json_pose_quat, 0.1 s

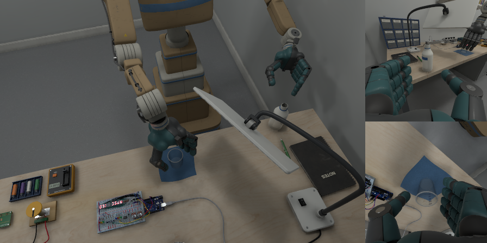R 695 -158 70, 20 14 -97, -57 82 0, 84, tips 0 -56 180, 43 53 184, 14 53 184, -14 53 184, -43 53 184. L 490 378 91, 86 -49 -13, -49 -87 1, 79, tips 0 54 181, 43 -51 184, 14 -51 184, -14 -51 184, -43 -51 184. Camera 1085 -176 875, -55 8 -83, 23 97 -5
{"right": {"position": [0.695, -0.158, 0.070], "rotation": [0.118, -0.295, 0.947, 0.036], "gripper": 0.084, "thumb": [0.000, -0.056, 0.180], "index": [0.043, 0.053, 0.184], "middle": [0.014, 0.053, 0.184], "ring": [-0.014, 0.053, 0.184], "little": [-0.043, 0.053, 0.184]}, "left": {"position": [0.490, 0.378, 0.091], "rotation": [0.171, 0.729, -0.190, 0.635], "gripper": 0.079, "thumb": [0.000, 0.054, 0.181], "index": [0.043, -0.051, 0.184], "middle": [0.014, -0.051, 0.184], "ring": [-0.014, -0.051, 0.184], "little": [-0.043, -0.051, 0.184]}}

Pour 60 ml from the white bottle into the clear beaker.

{"right": {"gripper": 0.085, "thumb": [0.000, -0.058, 0.180], "middle": [0.014, 0.054, 0.184]}, "left": {"position": [0.491, 0.378, 0.091], "gripper": 0.080, "thumb": [0.000, 0.055, 0.181]}}
